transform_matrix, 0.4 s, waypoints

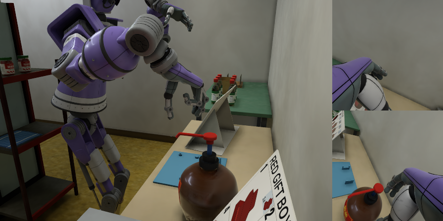R 440 -548 372, -2 4 -100, 89 46 0, 56, tips 15 11 124, 24 82 125, 6 82 125, -10 40 66. L 397 30 607, 15 -77 -63, -96 -27 11, 96, tips 15 12 123, 21 -106 124, 4 -106 125, -13 -107 122. Base. Camera 457 -1159 572, -10 95 -30, 100 10 -1
right matrix: -0.459 0.888 -0.021 0.440 0.887 0.460 0.036 -0.548 0.042 -0.002 -0.999 0.372; gripper: 0.056; thumb: 0.015 0.011 0.124; index: 0.024 0.082 0.125; middle: 0.006 0.082 0.125; ring: -0.010 0.040 0.066
left matrix: 0.254 -0.956 0.145 0.397 -0.582 -0.271 -0.767 0.030 0.773 0.110 -0.625 0.607; gripper: 0.096; thumb: 0.015 0.012 0.123; index: 0.021 -0.106 0.124; middle: 0.004 -0.106 0.125; ring: -0.013 -0.107 0.122
base: 0.000 0.000 0.000

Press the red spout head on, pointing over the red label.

right matrix: -0.461 0.887 -0.027 0.439 0.886 0.462 0.037 -0.549 0.045 -0.007 -0.999 0.372; thumb: 0.015 0.012 0.124; middle: 0.006 0.083 0.125; ring: -0.010 0.041 0.065
left matrix: 0.254 -0.956 0.145 0.397 -0.582 -0.271 -0.766 0.030 0.772 0.110 -0.626 0.607
